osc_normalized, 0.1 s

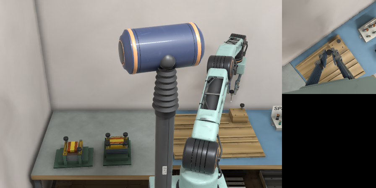R 689 -290 174, 16 -6 -99, -39 -92 0, 21. Base. Camera -963 244 1170, 85 -4 -52, -6 -100 -1

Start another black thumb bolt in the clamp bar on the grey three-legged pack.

[-0.062, 0.159, 0.012, -0.001, -0.004, 0.069, 0.83, 0.000, 0.000, 0.000]
